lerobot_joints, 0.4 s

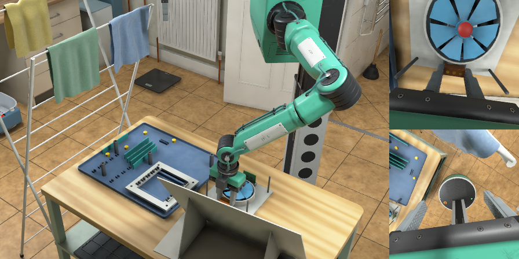R joints 108 25 -86 105 -71 97 -99, 500 -39 1297, 0 0 -100, 0 -100 0, 110. L joints 75 98 -115 107 78 -52 -116, 319 607 900, 0 0 -100, -77 63 0, 39. Torso joints 781. Base. Camera 503 1781 2018, -5 -82 -58, -100 6 1
{"right_j1.pos": 108.3, "right_j2.pos": 25.0, "right_j3.pos": -86.4, "right_j4.pos": 104.7, "right_j5.pos": -71.0, "right_j6.pos": 96.5, "right_j7.pos": -98.6, "right_grip.pos": 100, "left_j1.pos": 75.1, "left_j2.pos": 98.1, "left_j3.pos": -114.7, "left_j4.pos": 107.3, "left_j5.pos": 78.2, "left_j6.pos": -51.8, "left_j7.pos": -116.5, "left_grip.pos": 35, "t1.pos": 780.5, "forward.pos": 0.0, "left.pos": 0.0, "turn_left.pos": 0.0}

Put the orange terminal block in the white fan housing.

{"right_j1.pos": 108.3, "right_j2.pos": 25.0, "right_j3.pos": -86.4, "right_j4.pos": 104.7, "right_j5.pos": -71.0, "right_j6.pos": 96.5, "right_j7.pos": -98.6, "right_grip.pos": 100, "left_j1.pos": 74.7, "left_j2.pos": 97.7, "left_j3.pos": -115.1, "left_j4.pos": 106.8, "left_j5.pos": 78.2, "left_j6.pos": -51.0, "left_j7.pos": -116.4, "left_grip.pos": 28, "t1.pos": 780.5, "forward.pos": 0.1, "left.pos": 0.1, "turn_left.pos": 0.0}
